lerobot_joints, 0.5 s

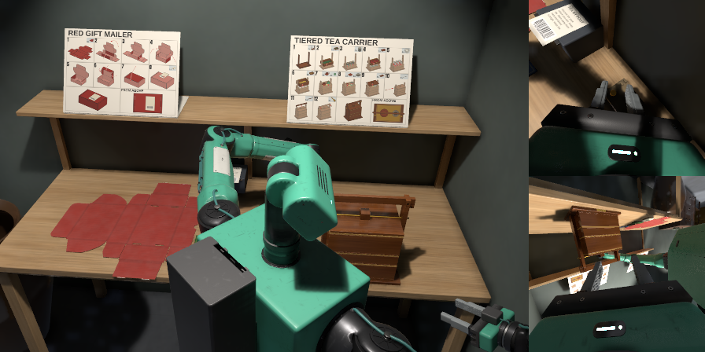R joints 77 84 -90 123 -21 49 -90, 425 -229 987, 0 96 -28, -100 -1 -2, 55. L joints 97 59 -116 82 -125 91 -63, 626 629 877, -1 71 -70, 100 0 -1, 33. Torso joints 566. Base. Camera -415 -506 1868, 54 64 -55, 77 -64 1
{"right_j1.pos": 77.1, "right_j2.pos": 84.2, "right_j3.pos": -89.7, "right_j4.pos": 123.2, "right_j5.pos": -21.2, "right_j6.pos": 49.2, "right_j7.pos": -90.5, "right_grip.pos": 50, "left_j1.pos": 97.0, "left_j2.pos": 59.4, "left_j3.pos": -115.8, "left_j4.pos": 81.6, "left_j5.pos": -124.9, "left_j6.pos": 90.6, "left_j7.pos": -62.9, "left_grip.pos": 30, "t1.pos": 565.9, "forward.pos": 0.0, "left.pos": 0.0, "turn_left.pos": 0.0}

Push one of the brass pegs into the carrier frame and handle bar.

{"right_j1.pos": 77.1, "right_j2.pos": 84.2, "right_j3.pos": -89.7, "right_j4.pos": 123.2, "right_j5.pos": -21.2, "right_j6.pos": 49.3, "right_j7.pos": -90.5, "right_grip.pos": 50, "left_j1.pos": 94.1, "left_j2.pos": 59.2, "left_j3.pos": -116.0, "left_j4.pos": 81.4, "left_j5.pos": -125.9, "left_j6.pos": 87.9, "left_j7.pos": -60.1, "left_grip.pos": 30, "t1.pos": 565.9, "forward.pos": 0.0, "left.pos": -0.1, "turn_left.pos": 0.0}
